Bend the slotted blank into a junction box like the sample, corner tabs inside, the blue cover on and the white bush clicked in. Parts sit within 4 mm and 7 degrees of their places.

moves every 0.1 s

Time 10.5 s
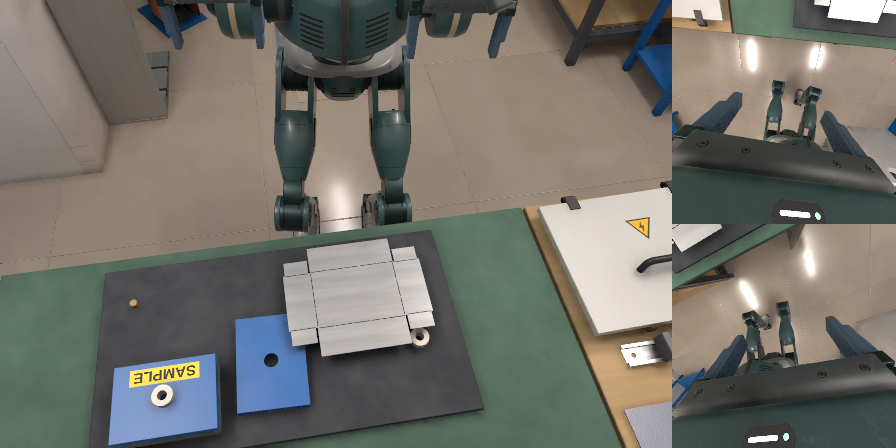C557 R455626416500600501400500500110e408594469 L541627413500600500400500500110e590591466

hold
B504500502
B515501506
B529502512
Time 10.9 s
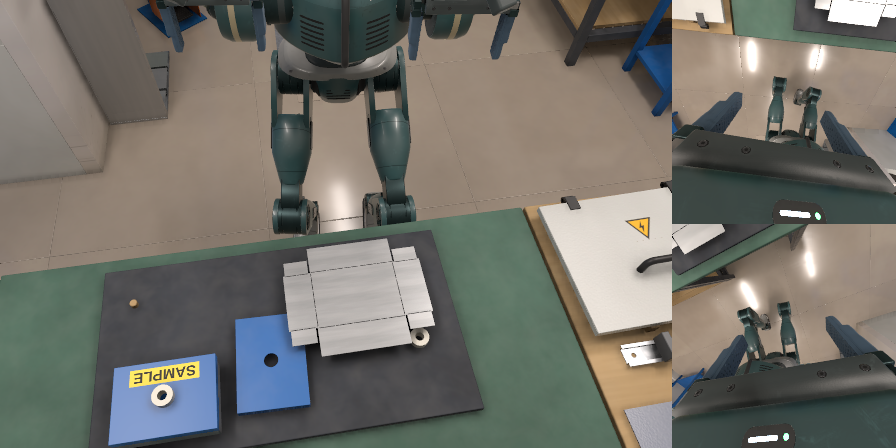C557 R456625413500600500400500499110e409594467 L542627410500600499400500499110e591591465

B543503517
B554503522
B561504525
B564504526
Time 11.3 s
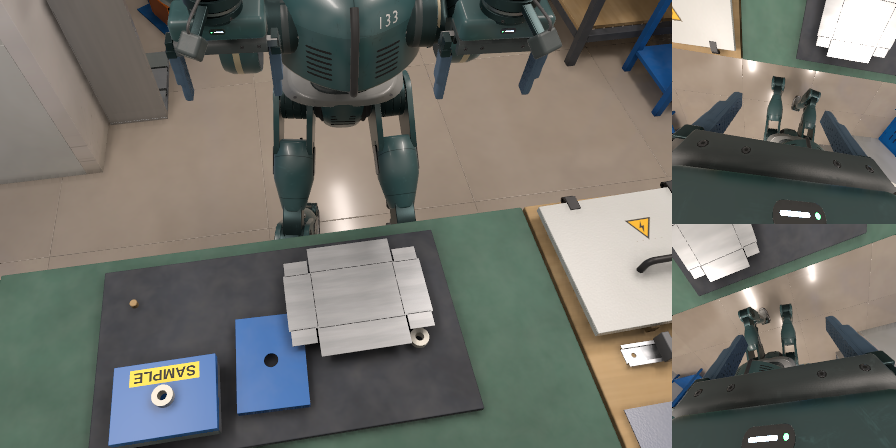C557 R465626387500600501400500492110e413594440 L550627390501600500400500492110e595591449

B562504525
B556503523
B547503520
B535502515
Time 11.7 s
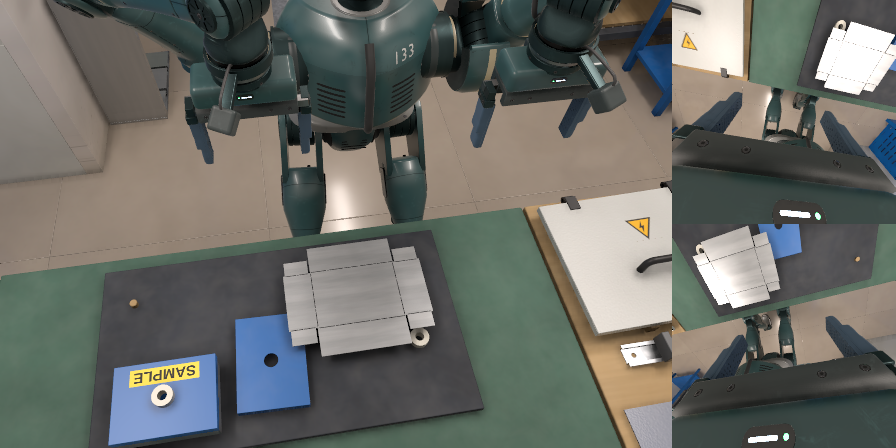C557 R474626362499600501401500486110e420594411 L560627370500600500401500486110e601591432

B521502509
hold
hold
hold
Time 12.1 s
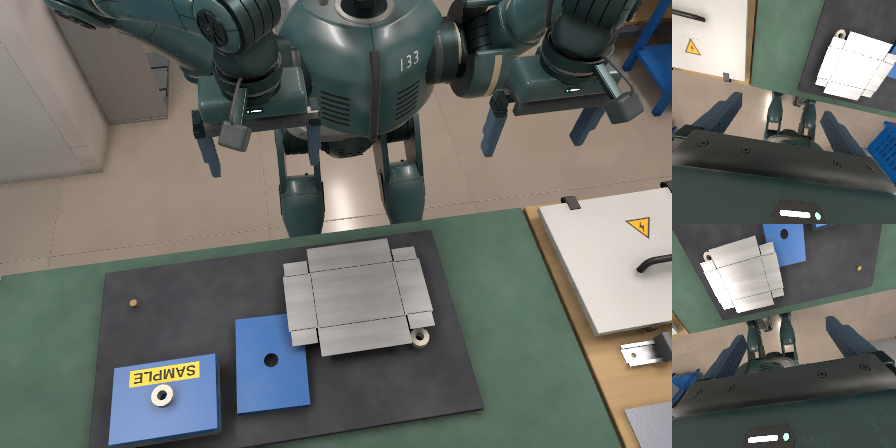C557 R476625359499600501401500485110e422594404 L561627368500600500401500485110e602591428

hold
hold
hold
hold
R498514496501500495460e484514491 L484513494499500505460e506508488
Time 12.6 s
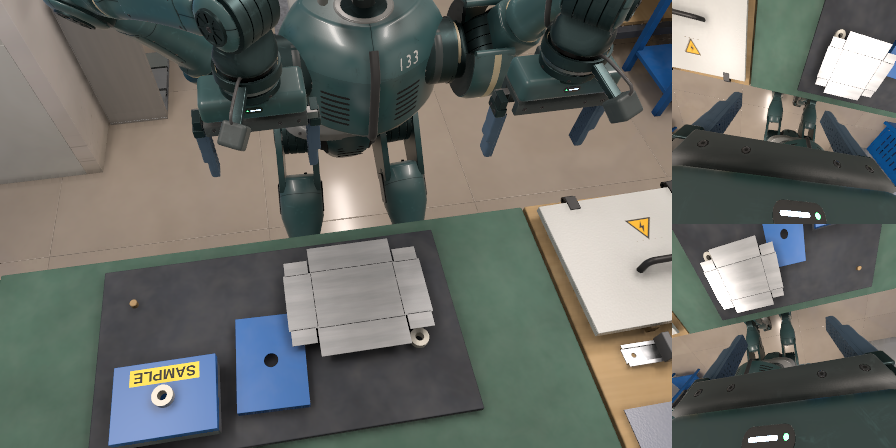C557 R476626359500600501401500485110e422594404 L561627368500600500401500485110e602591428

R495529491502500489460e471526486 L468526488499500509460
R492537488502500486460e465535484 L460534484499500511460
R492535489502500486460e467535488 L460533485498500512460
R494533490502500487460 L461531487497500512460
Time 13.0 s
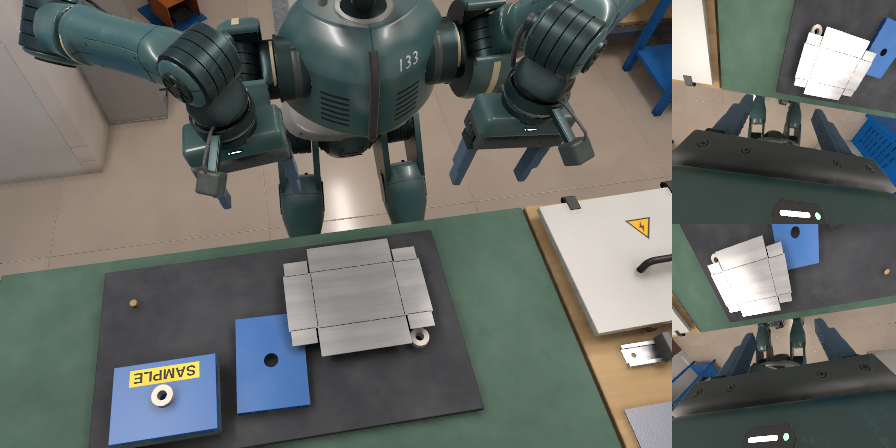C557 R474639355517599503403517485077e409606398 L547639363486599498402486485078e603595421

R495534489502500487460 L461531486498500512460
R494535489502500486460 L460532485498500512460
R493535489502500486460 L460532485498500512460
R493534489502500487460 L460532485498500512460e493512479
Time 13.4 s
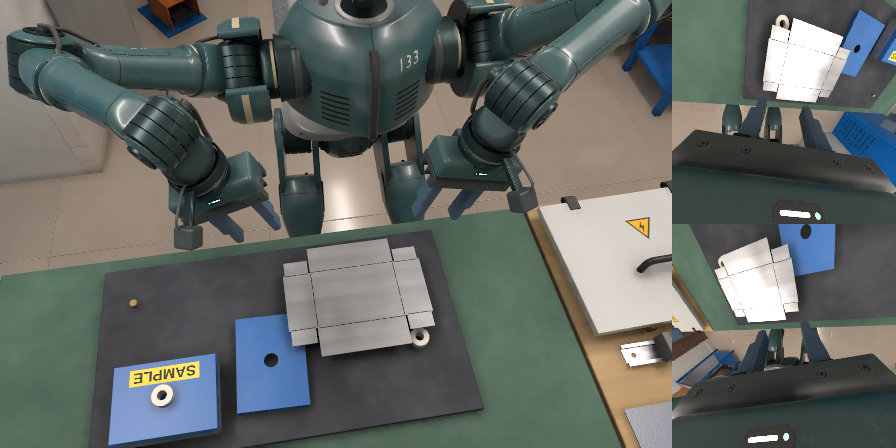C557 R471653350535593506408536486041e399620397 L531652357470595495406470486042e602600412

R494534489502500487460 L461532485498500512460e491513479
R494534490501501487500e484526505 L461532485497500512467e491515478
R496535490501501487500 L461532485497500512500e490517476
R499534491501500488500e489527501 L462532486498500511500e488518476
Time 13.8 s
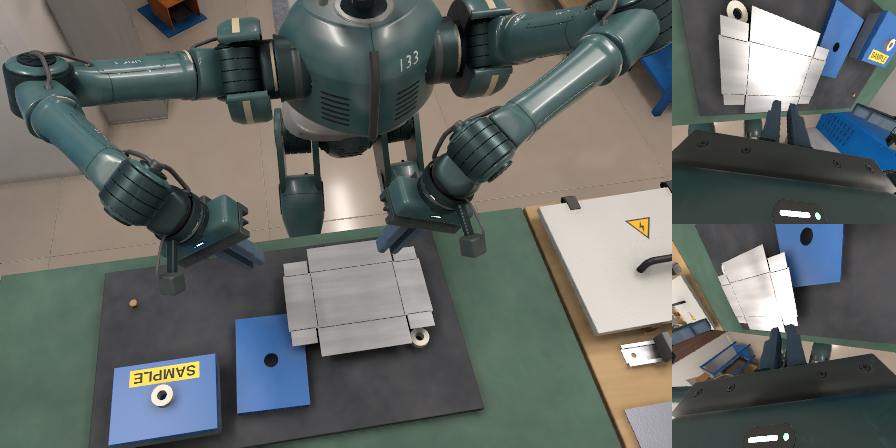C557 R469668346552585508416553487005e392631399 L514666351454589493412454487006e597606402

R501535492502500490500e492527498 L463533486498500510500e486520476
R506535495502500492500 L465535488498500508500e483520477
R510533497501500493500 L468534491499500506500e481518479
R508521499 L480523494
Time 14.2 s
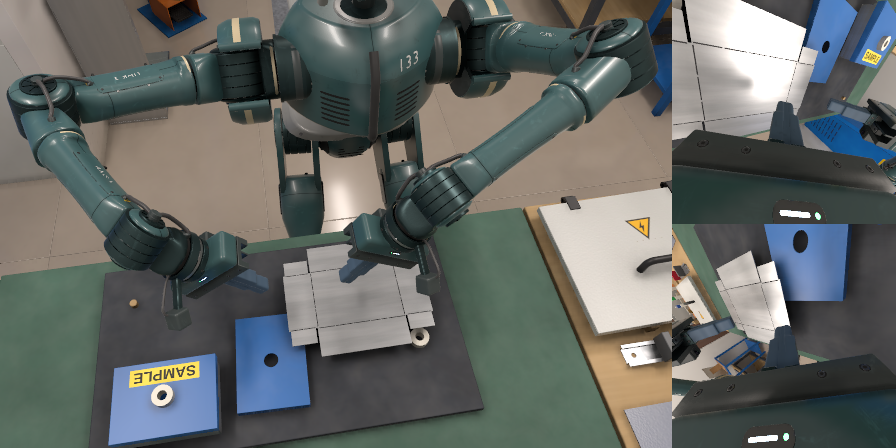C557 R471682344562577510423563489000e390639397 L500679347444583492418444488000e590614393

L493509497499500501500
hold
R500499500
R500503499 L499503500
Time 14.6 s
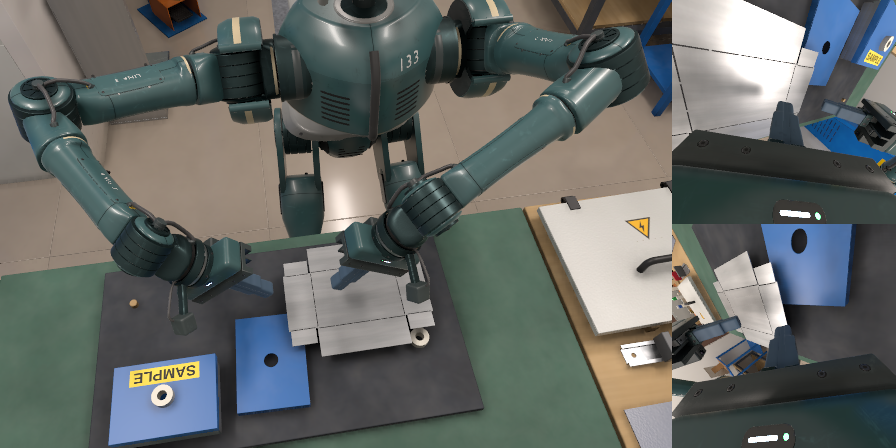C557 R472684344563577510424564488000e390640397 L498682346444582492419443488000e589615391

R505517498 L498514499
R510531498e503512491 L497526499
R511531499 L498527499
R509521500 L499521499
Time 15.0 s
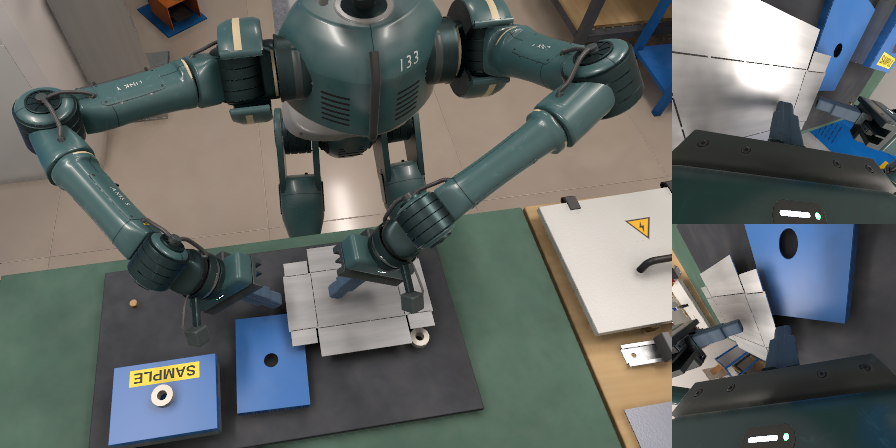C557 R475694343563577510424564489000e391643394 L497690346444582492419443488000e587619389

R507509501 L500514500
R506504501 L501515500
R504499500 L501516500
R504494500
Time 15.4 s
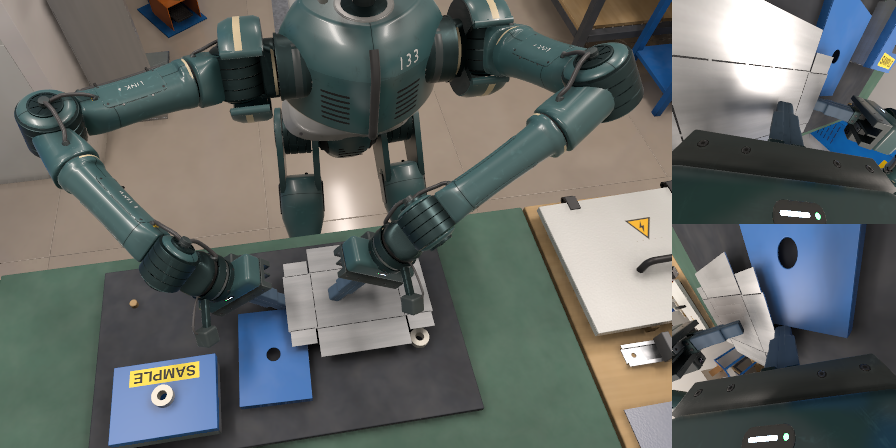C557 R477696344563577509424564488000e392644393 L497690346442581491420441489000e588620388

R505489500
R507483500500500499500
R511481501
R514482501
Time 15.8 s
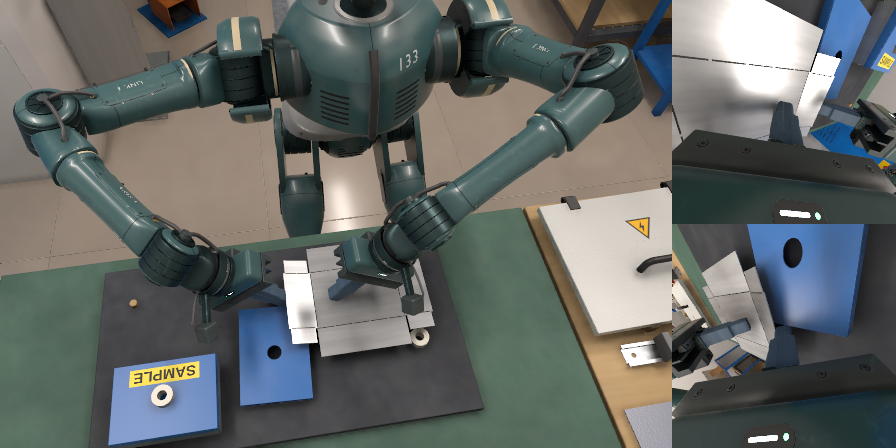C557 R478691344562578509423563489000e392642393 L497690346442581491420441489000e588620388

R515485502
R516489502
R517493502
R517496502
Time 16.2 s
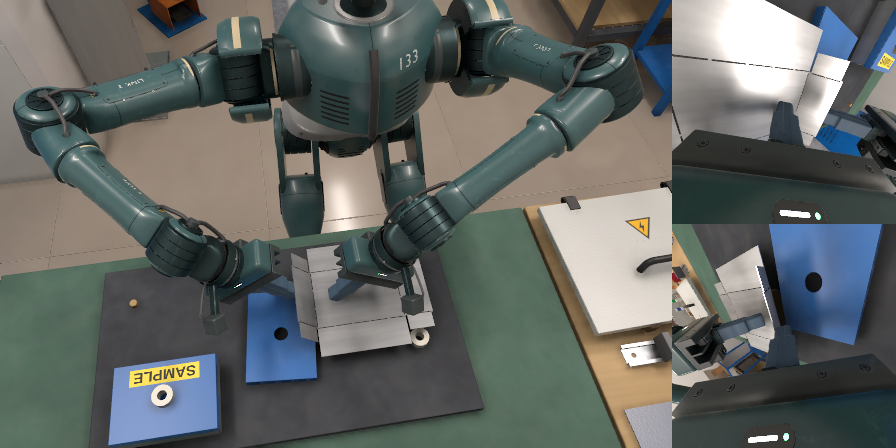C557 R482686345563577509423563489000e394640391 L497690346442581491420441489000e588620388

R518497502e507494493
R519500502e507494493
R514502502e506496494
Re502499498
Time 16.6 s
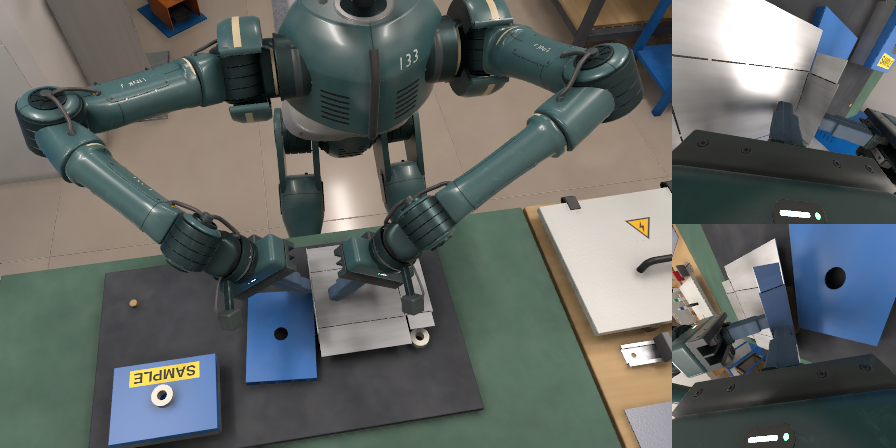C557 R487685345563577509424564489000e396638389 L497690346442581491420441489000e588620388

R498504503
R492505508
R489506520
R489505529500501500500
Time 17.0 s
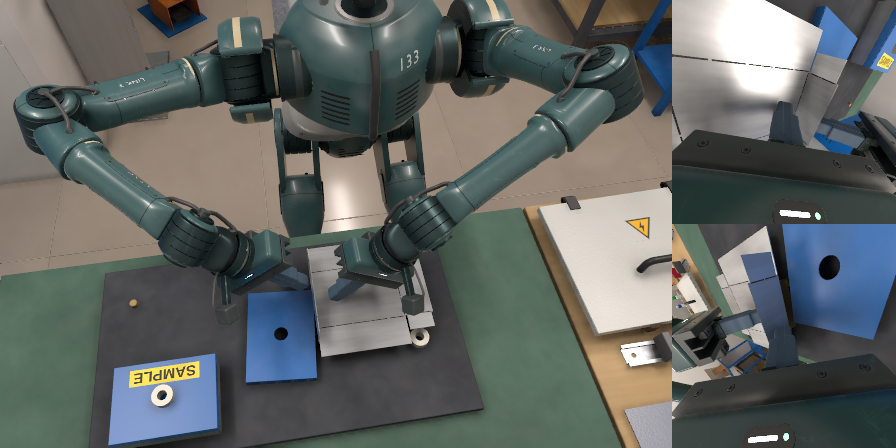C557 R485686350563577509424564488000e393640393 L497690346442581491420441489000e589620388

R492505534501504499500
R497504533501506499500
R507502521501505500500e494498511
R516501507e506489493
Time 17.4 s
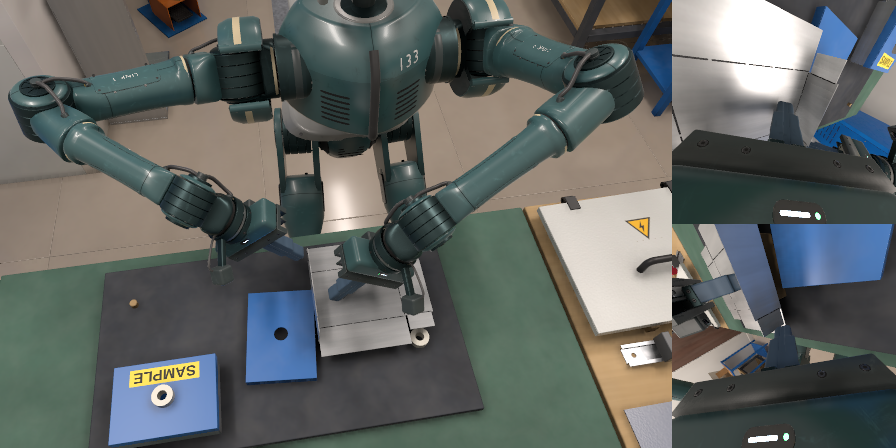C557 R484688363564576505424565494000e387643402 L497690346442581491420441489000e588620388

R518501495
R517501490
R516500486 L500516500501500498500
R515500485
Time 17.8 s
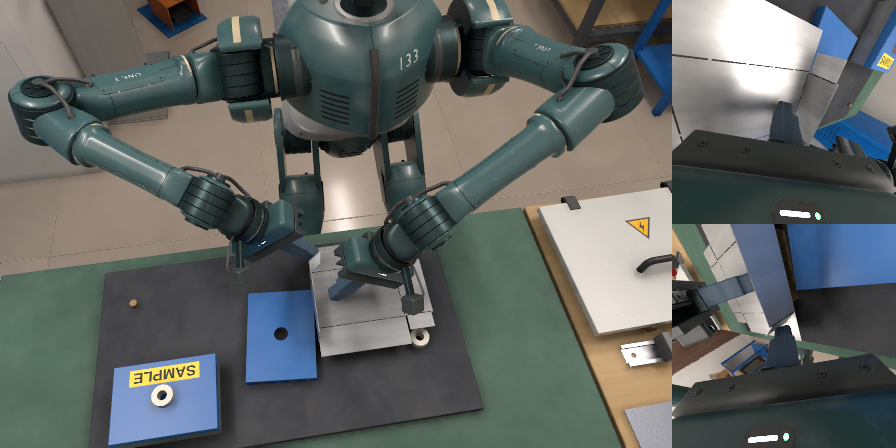C557 R490688361564577506423564494000e391639396 L497690346442581490420441489000e588620388

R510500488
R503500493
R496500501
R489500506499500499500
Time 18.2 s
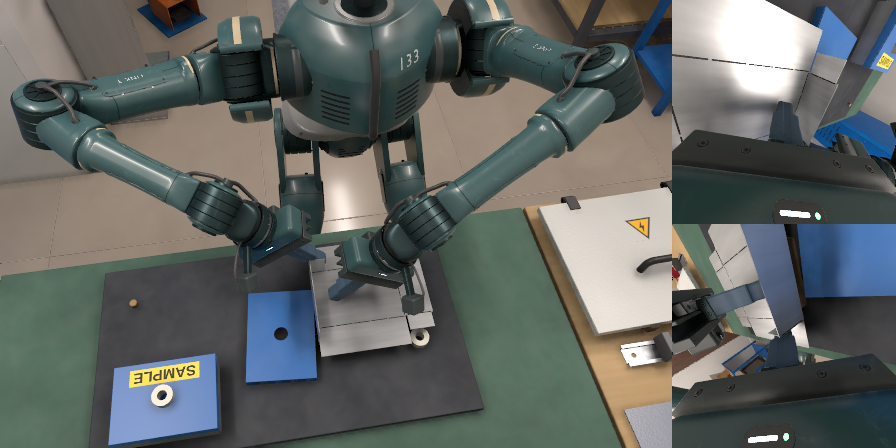C557 R492687359564577505423564494000e392639394 L497690346441581490420441489000e588620388

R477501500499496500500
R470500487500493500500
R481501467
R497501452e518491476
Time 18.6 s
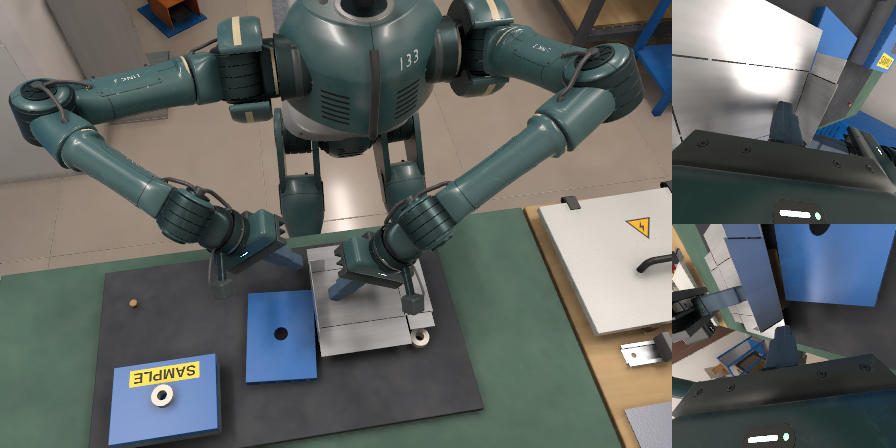C557 R483687355564576509424565489000e390642397 L497690346442581490420441489000e589620388

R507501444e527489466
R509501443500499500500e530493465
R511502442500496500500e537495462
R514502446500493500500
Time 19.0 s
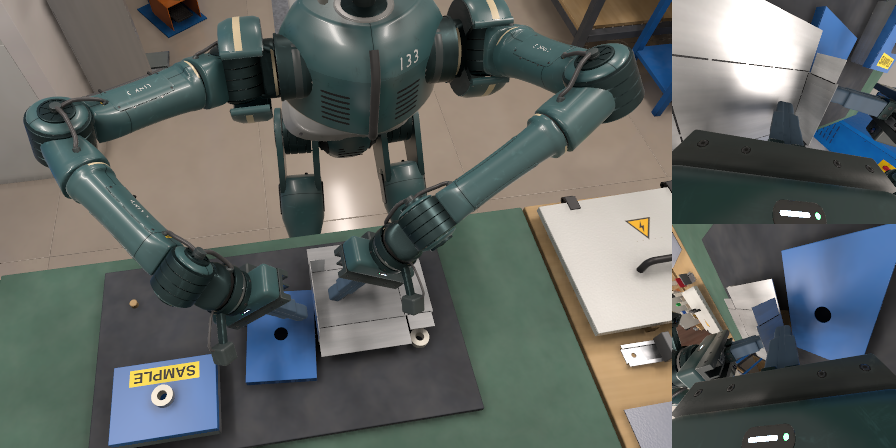C557 R486687332563576511425564487000e402639382 L497690346442581490420441489000e588620388

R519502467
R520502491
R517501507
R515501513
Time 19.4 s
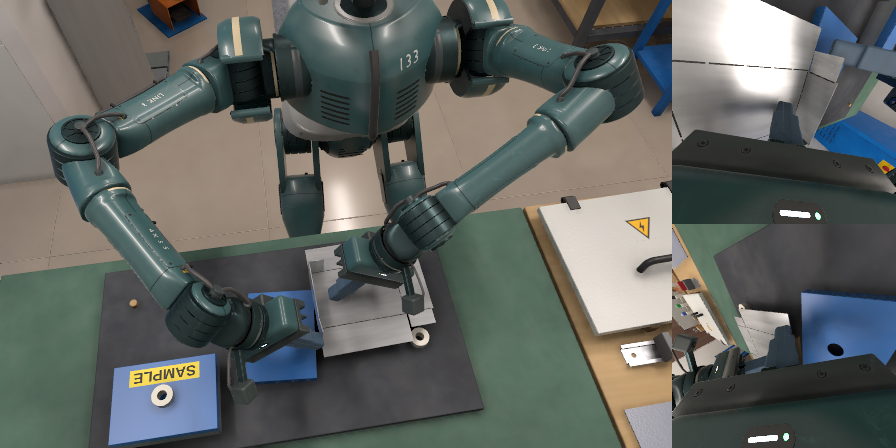C557 R492688325563577513425564484000e411639375 L497690346442581491420441488000e589620389

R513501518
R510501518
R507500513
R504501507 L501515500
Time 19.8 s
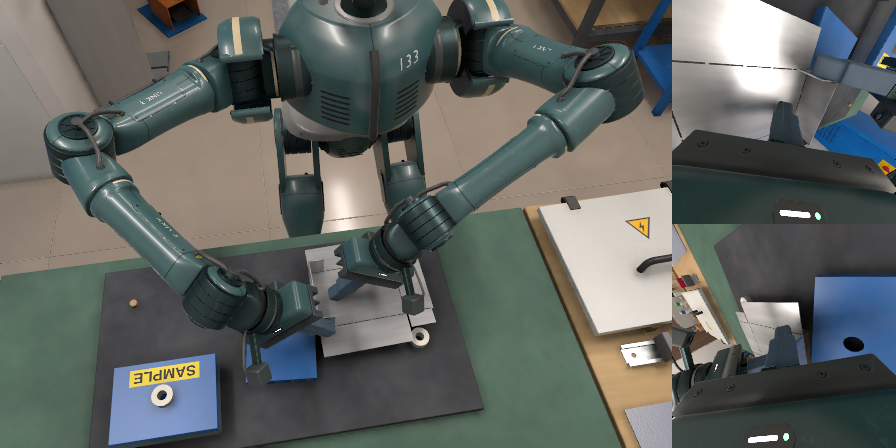C557 R496687329563577512425564484000e410638376 L497690346442581491420441488000e589620389

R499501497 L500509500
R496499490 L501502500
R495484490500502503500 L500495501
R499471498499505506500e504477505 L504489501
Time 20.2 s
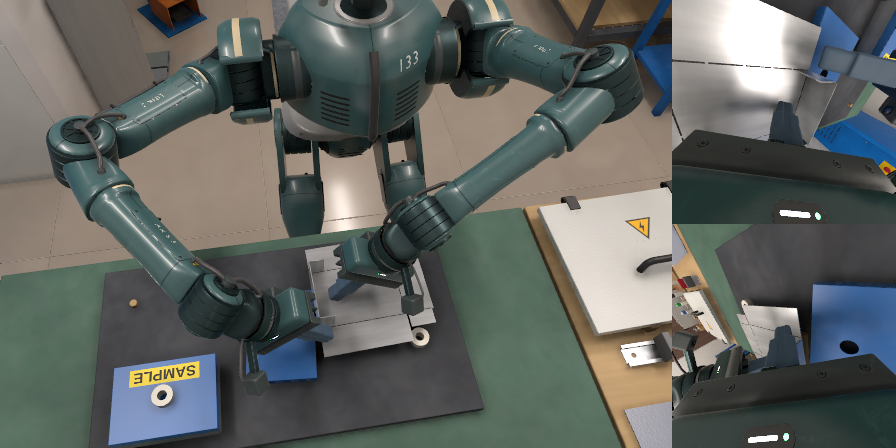C557 R495685326562577513424563485000e411637375 L497690346443582492419442488000e588619389

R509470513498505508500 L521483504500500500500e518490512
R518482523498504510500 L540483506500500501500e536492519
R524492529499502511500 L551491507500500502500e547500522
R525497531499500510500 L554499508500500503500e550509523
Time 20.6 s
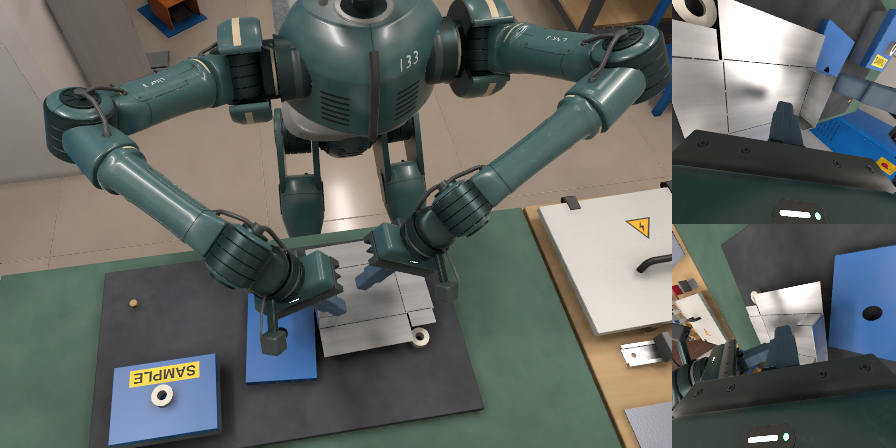C557 R501676334552585507416552488000e415626377 L510684348442581491420441488000e600617395

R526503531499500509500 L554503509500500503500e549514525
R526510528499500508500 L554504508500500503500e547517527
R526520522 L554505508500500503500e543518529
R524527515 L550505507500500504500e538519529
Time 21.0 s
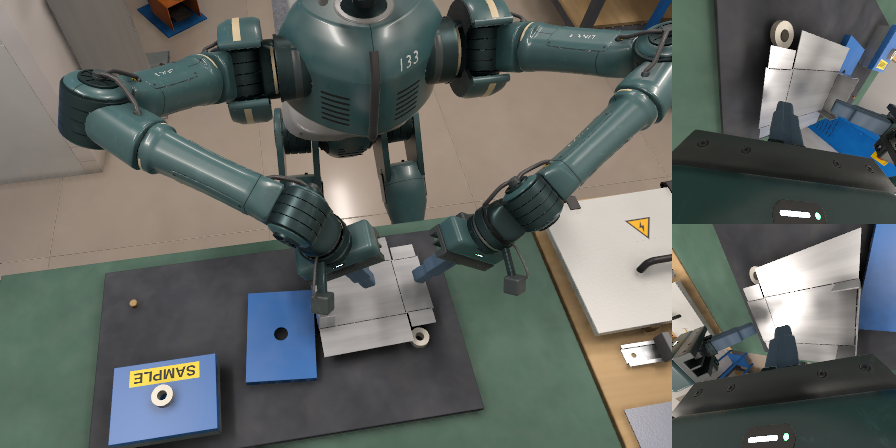C557 R512680345542591506410542487000e423619376 L533685351438578490423437488000e620624407

R514520508 L531504505
R505507502 L511502502
hold
hold
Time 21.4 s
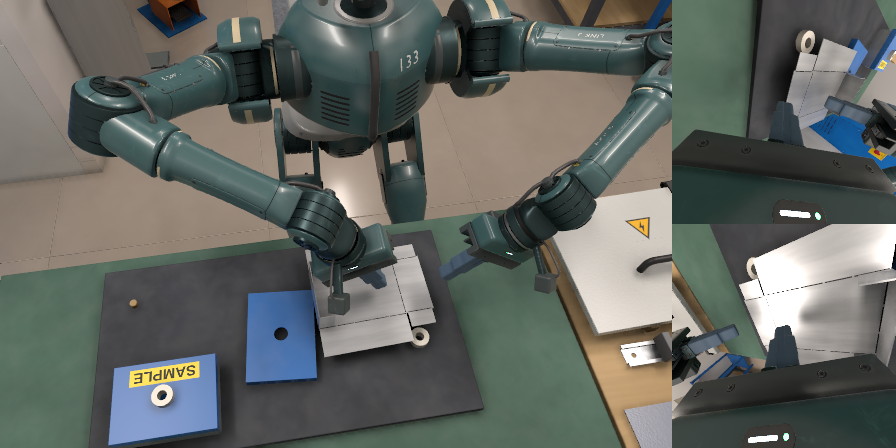C557 R516685347542590506410543487000e426620374 L541686352436576490424436488000e626627411

hold
Le504510499
L500500500e508521498
Le509526498
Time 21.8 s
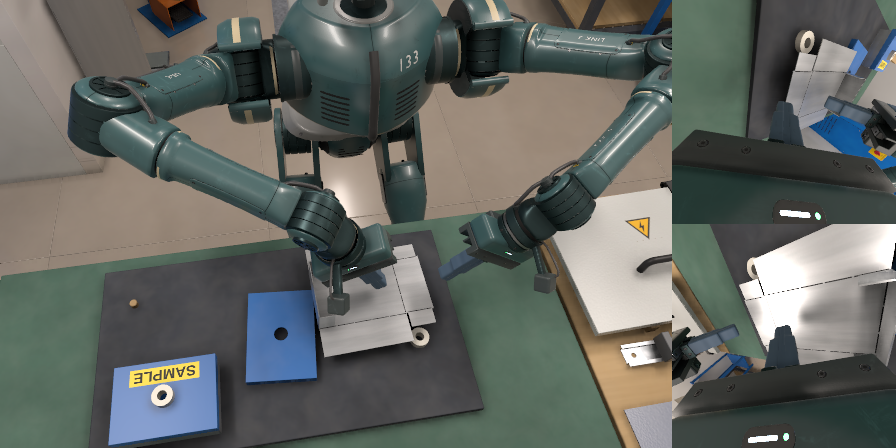C557 R516685347542590506411543487000e426620374 L541686352436577490424436488000e628631411

Le507526497
Le506526497
L500501500e504526496
Le504528497
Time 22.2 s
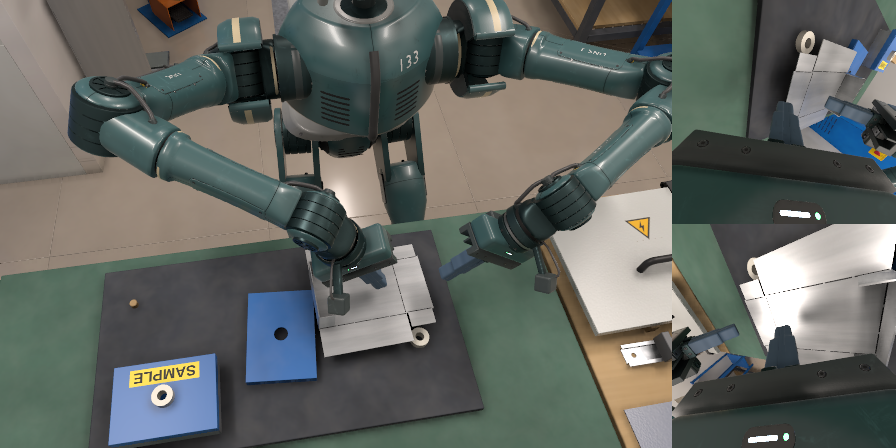C557 R516685347542590506411543487000e426620374 L541686352436577490424436488000e630642410

Le502529496
Le501529496
L499501500500501500500e499528495
Re500499501 Le497527496
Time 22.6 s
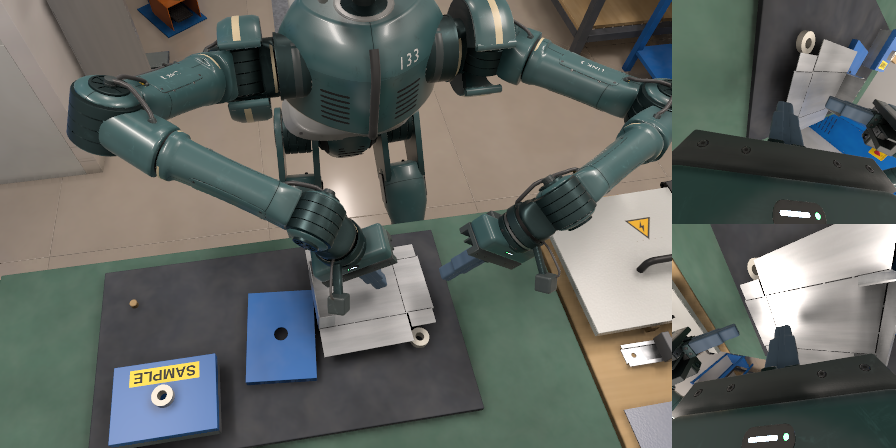C557 R516685347542590506411543487000e426619374 L541686352436576490424435489000e631653408

Le496528496
R500502500e501503500 L499502500e495528496
R501511501500498501500 L494513501500498500500e494527496
R502520501500496501500 L488524501500496499500
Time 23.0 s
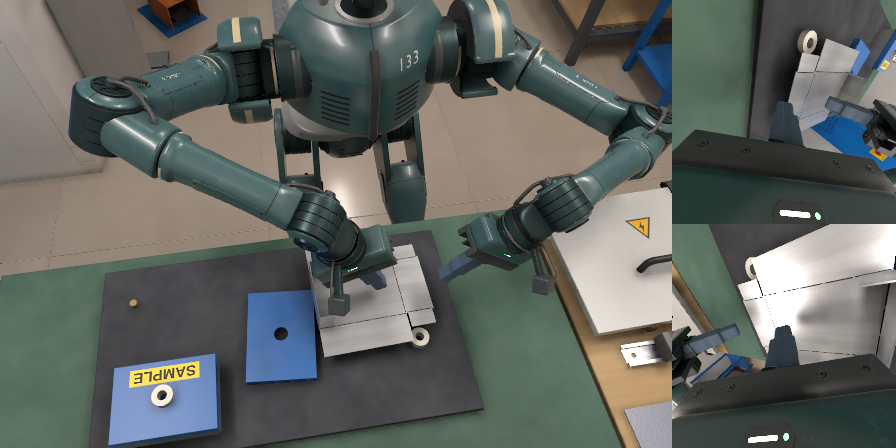C557 R516687347542591507410542486000e426620374 L540688352436576490424436488000e629665407

R502520500 L487523500
R500518500 L489518499
R500514500 L493510498
R500516500 L495505498
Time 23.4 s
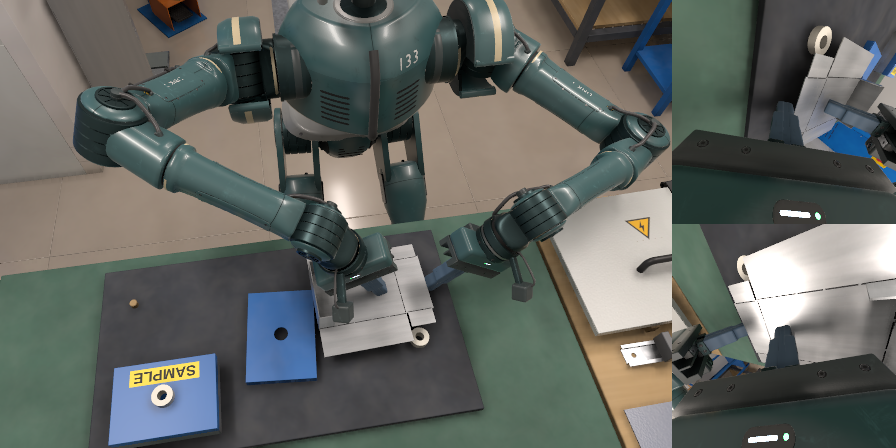C557 R516691347542590507411543483000e427623372 L535695352437577488424436487000e627669405

R500517500 L496499498
L497493498
L497488498
L495483497
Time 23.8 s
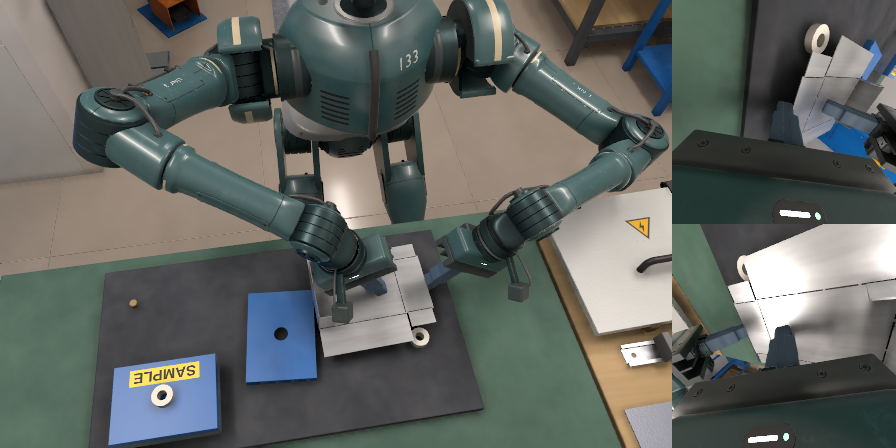C557 R516691347543590507411543484000e426623372 L534694352438577488424437486000e626668404

L492481497
L489483496
L487486496
L486489496
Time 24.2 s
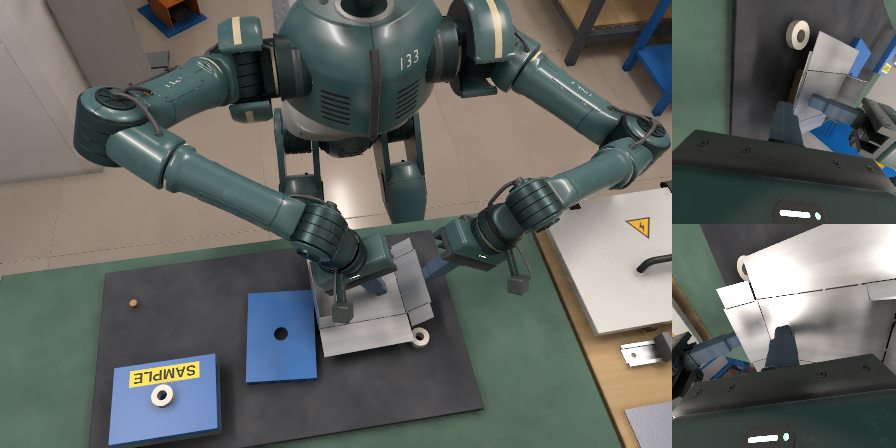C557 R516691347542590507411543484000e427623372 L532687352438577488424437486000e624665401

L485493495
L485496495
L482498495
L482501495
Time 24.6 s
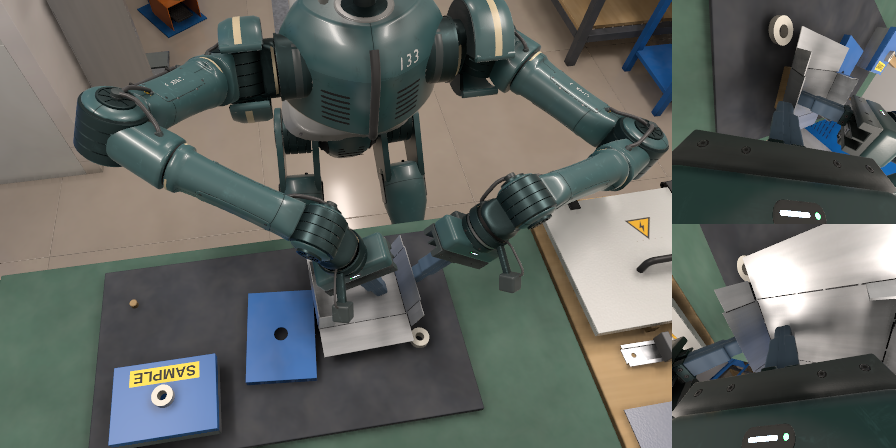C557 R516691347542590507411543483000e427623372 L528684351438577488424436486000e621664398

L486503496
L493504496
L502505495
L508506490
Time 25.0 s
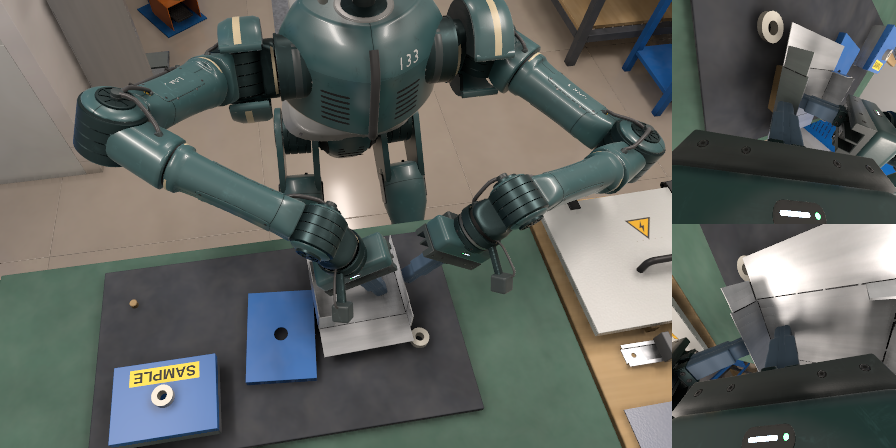C557 R516691347543590507411543484000e427623372 L526684350437577488424436487000e620664397

L512507476
L513506464500501500500
R499517500 L510505458500504500500
L505504459500506500500
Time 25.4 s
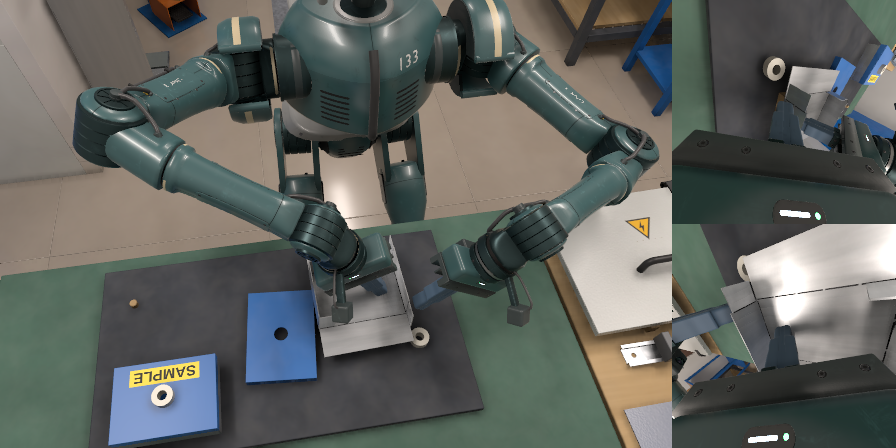C557 R516691347543590507411543484000e426623372 L530686338437577490424436488000e616665394

L494503473500505500500
L485502489
L482501501
L482501507
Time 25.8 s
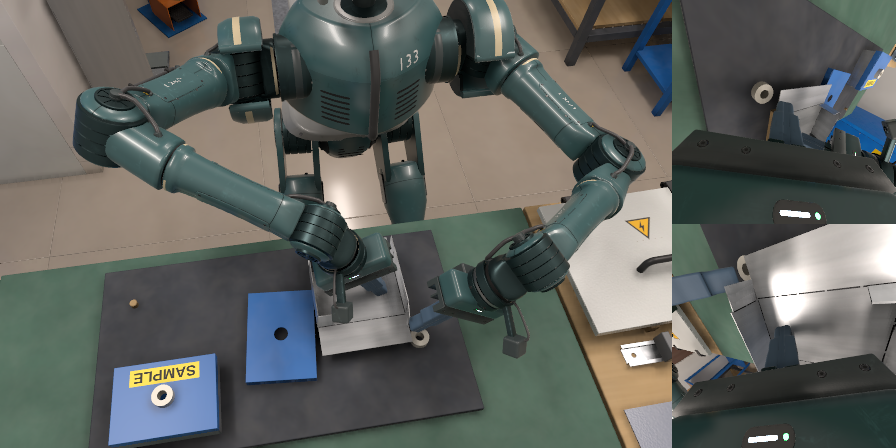C557 R516691347543590507411543484000e426623372 L527687331437577492423436491000e610665389

L481501512
L483501514
L488501510
L494501505
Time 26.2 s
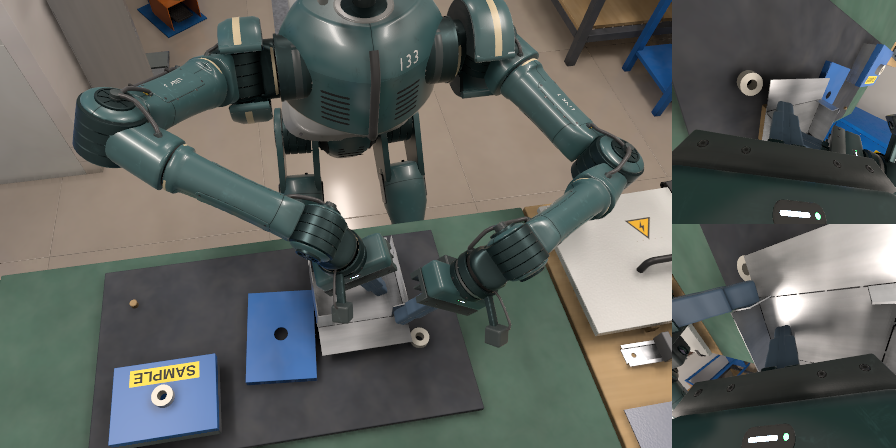C557 R516691347543590507411543484000e426623372 L522687334437577491423436491000e609665389

L501502498
L509502494
L522501498501496501500
L529500510501493500500
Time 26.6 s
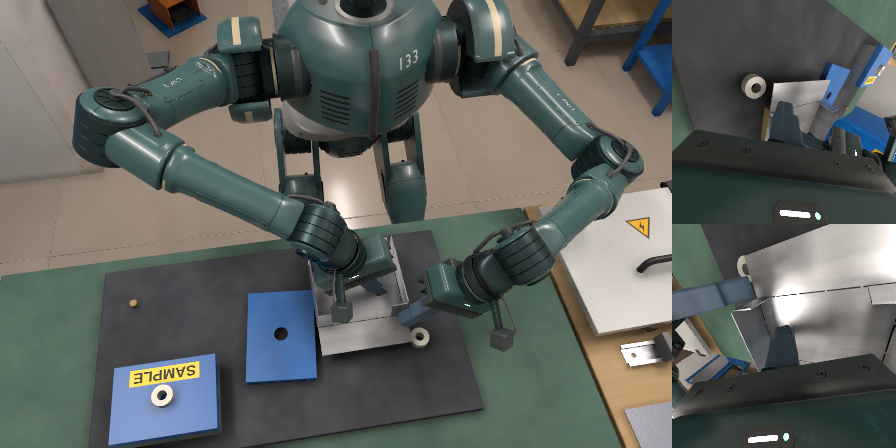C557 R516691347543590507412544484000e426623372 L525687333436577491424436490000e611665390

L519500530500494500500e532497524
L502501545
L492502552
L489502554501500500500
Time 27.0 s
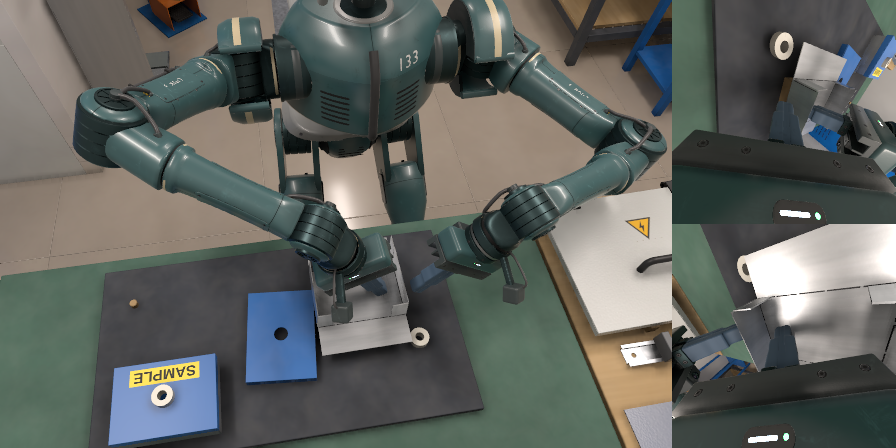C557 R516691347543590507411543484000e426623372 L529686350437577487425436486000e622665399

L487502554501497500500
L484502549501494500500
L481502529501495500500
L480501505
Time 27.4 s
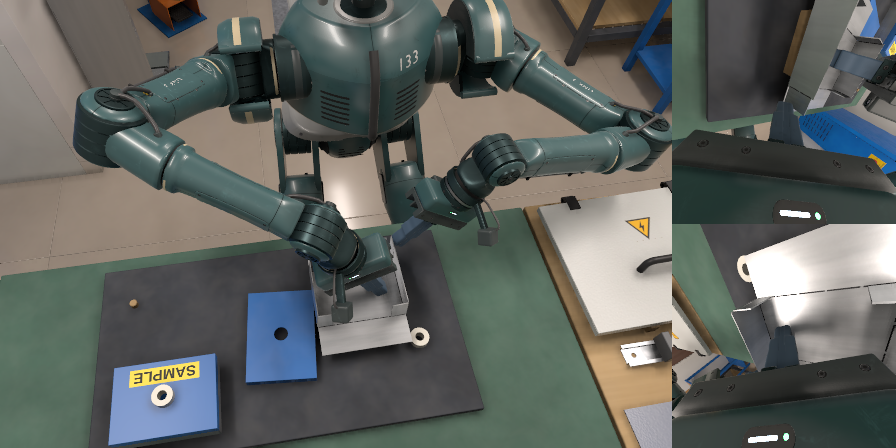C557 R516691347543590507411543484000e426623372 L522687369438577483426436482000e625664402

L484501489
L487501484
L489501480
L491501480
